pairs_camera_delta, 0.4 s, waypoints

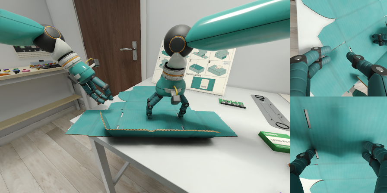R 75 62 388, -2 81 58, -100 -1 -3, 97, tips 0 -57 146, 12 57 147, -12 56 147. L -152 5 412, 51 72 48, 76 -12 -64, 30, tips 0 24 146, 12 -23 147, -12 -23 147. Base. Head -3 27. Camera 251, 0 -89 -45

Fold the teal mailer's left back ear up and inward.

R: position x=+1 y=+16 z=+4 rotation rx=-0.3 ry=+0.9 rz=-2.2 grip=-15 thumb thumb_x=+0 thumb_y=+3 thumb_z=+0 index index_x=+0 index_y=-1 index_z=+1 middle middle_x=+0 middle_y=+1 middle_z=+0 | L: position x=+0 y=-7 z=+33 rotation rx=-16.7 ry=-24.7 rz=-1.3 grip=-1 thumb thumb_x=+0 thumb_y=-1 thumb_z=+0 index index_x=+0 index_y=+0 index_z=+0 middle middle_x=+0 middle_y=+0 middle_z=+0 | base forward=+0 left=+0 turn_left=+0.0 | head pan=-0.4 tilt=-0.4
